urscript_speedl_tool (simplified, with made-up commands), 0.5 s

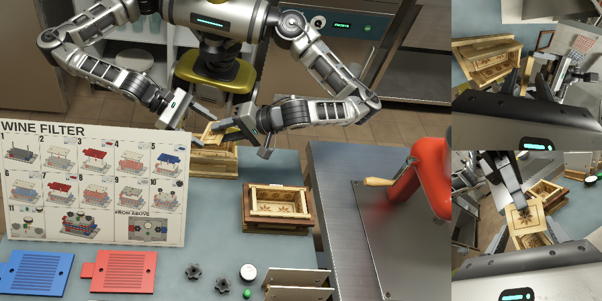R 31 719 682, 88 39 -25, -36 22 -91, 74. L 69 702 663, -76 62 22, -62 -78 5, 36. Base. Camera 883, 9 76 65, 99 -12 0

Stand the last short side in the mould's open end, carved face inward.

right: speedl(in_tool([0.000, 0.000, 0.000, 0.00, 0.00, 0.00]), a=5)
right: rq_move(36)
left: speedl(in_tool([0.000, 0.000, 0.000, 0.00, 0.00, 0.00]), a=5)
left: rq_move(254)
set_base([0.000, 0.000, 0.000])
